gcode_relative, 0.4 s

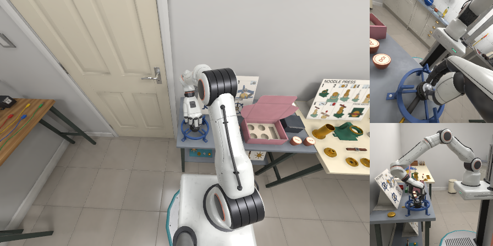R 539 113 101, -4 -3 -100, -97 -25 5, 22, tips 21 45 177, 33 88 178, 9 88 178, -14 57 94, -30 55 84. Base. Camera 15 161 829, 58 3 -81, 5 -100 0

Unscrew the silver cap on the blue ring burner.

G91 G1 X-0.2 Y-0.8 Z-2.1 A0.1 B-0.2 C-27.9 S18.5
M100 (thumb) 0.4 2.7 -0.8
M100 (index) 0.0 -5.0 0.1
M100 (middle) -0.5 -0.3 -0.2
